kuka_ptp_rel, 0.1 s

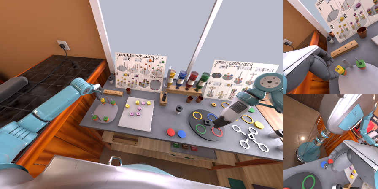R joints 42 59 -35 100 106 -105 -90, 347 -313 202, 0 0 -100, -59 81 0, 10, tips 15 29 124, 16 65 125, 6 44 74. L joints 25 49 -28 100 27 -70 47, 504 373 103, 0 0 -100, -96 -30 0, 33, tips 14 -20 125, 21 -69 126, 4 -68 126. Torso joints 427. Base. Head 9 49. Camera 111 12 622, 65 10 -75, 15 -99 0

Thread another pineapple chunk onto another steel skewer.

R: PTP_REL {A1 -0.04, A2 0.05, A3 0.02, A4 0.06, A5 0.03, A6 0.03, A7 0.00}
R: GRIP(10.4)
L: PTP_REL {A1 0.45, A2 0.04, A3 0.01, A4 1.17, A5 0.28, A6 -1.00, A7 -0.16}
L: GRIP(47.3)
L: SET_thumb({thumb_x -0.4, thumb_y -1.5, thumb_z 0.0})
